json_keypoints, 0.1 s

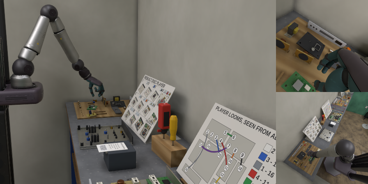R 487 181 924, 0 13 -99, 100 -5 0, 24, tips 15 28 124, 23 66 125, 6 66 125, -10 40 66, -22 39 60. Base. Camera 225 -1802 1368, 26 94 -21, 96 -26 1
{"arm": {"points": [486.0, 165.7, 1043.0, 464.8, 182.1, 924.0, 508.3, 180.1, 923.9], "thumb": [15.1, 27.8, 124.2], "index": [23.5, 66.4, 125.2], "middle": [6.3, 66.4, 125.4], "ring": [-10.1, 40.2, 66.1], "little": [-21.6, 39.0, 59.8]}, "base": [0.0, 0.0, 0.000]}

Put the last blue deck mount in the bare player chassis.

{"arm": {"points": [487.5, 245.4, 1035.7, 465.3, 265.0, 917.3, 509.2, 264.5, 917.1], "thumb": [15.1, 27.5, 124.3], "index": [23.5, 66.6, 125.2], "middle": [6.6, 66.9, 125.3], "ring": [-10.2, 40.2, 66.7], "little": [-21.4, 39.1, 59.9]}, "base": [-0.1, 0.0, 0.000]}
